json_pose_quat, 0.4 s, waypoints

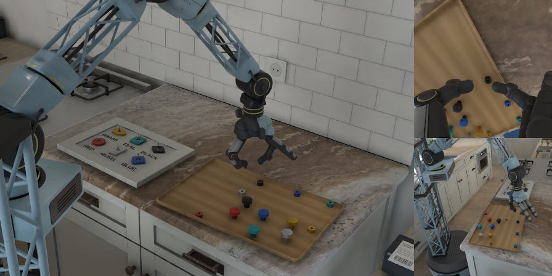R 687 -419 985, 3 -4 -100, 63 -77 5, 36, tips 0 -31 158, 30 125 157, 0 28 161, -30 125 157. Camera -863 -718 1913, 85 25 -47, 29 -96 2
{"arm": {"position": [0.687, -0.419, 0.985], "rotation": [0.024, 0.941, 0.336, 0.006], "gripper": 0.036, "thumb": [0.000, -0.031, 0.158], "index": [0.030, 0.125, 0.157], "middle": [0.000, 0.028, 0.161], "ring": [-0.030, 0.125, 0.157]}}

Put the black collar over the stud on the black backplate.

{"arm": {"position": [0.678, -0.450, 0.969], "rotation": [0.026, 0.947, 0.321, 0.005], "middle": [0.000, 0.028, 0.160], "ring": [-0.030, 0.126, 0.156]}}
